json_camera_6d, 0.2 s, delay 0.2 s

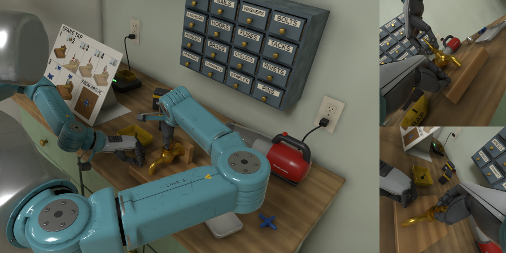R -68 47 966, -11 83 54, 0 -54 84, 16, tips 15 32 124, 23 61 125, 6 64 125. L -163 114 1008, 35 67 65, -86 50 -5, 0, tips 16 -48 121, 25 -51 126, 6 -51 125. Base. Camera 713, 11 -83 -55
{"right": {"position": [-0.068, 0.047, 0.966], "rotation": [-0.994, -0.097, -0.057, 0.005, -0.545, 0.839], "gripper": 0.016, "thumb": [0.015, 0.032, 0.124], "index": [0.023, 0.061, 0.125], "middle": [0.006, 0.064, 0.125]}, "left": {"position": [-0.163, 0.114, 1.008], "rotation": [0.359, 0.549, -0.755, -0.863, 0.502, -0.046], "gripper": 0.000, "thumb": [0.016, -0.048, 0.121], "index": [0.025, -0.051, 0.126], "middle": [0.006, -0.051, 0.125]}, "base": [0.000, 0.000, 0.000]}

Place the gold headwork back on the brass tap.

{"right": {"position": [-0.065, 0.048, 0.970], "rotation": [-0.636, -0.481, 0.604, 0.764, -0.278, 0.583], "gripper": 0.001, "thumb": [0.015, 0.048, 0.119], "index": [0.022, 0.055, 0.123], "middle": [0.006, 0.054, 0.122]}, "left": {"position": [-0.165, 0.120, 1.013], "rotation": [0.363, 0.546, -0.755, -0.868, 0.493, -0.060], "gripper": 0.000, "thumb": [0.017, -0.058, 0.117], "index": [0.022, -0.041, 0.122], "middle": [0.005, -0.042, 0.121]}, "base": [0.000, 0.000, 0.000]}
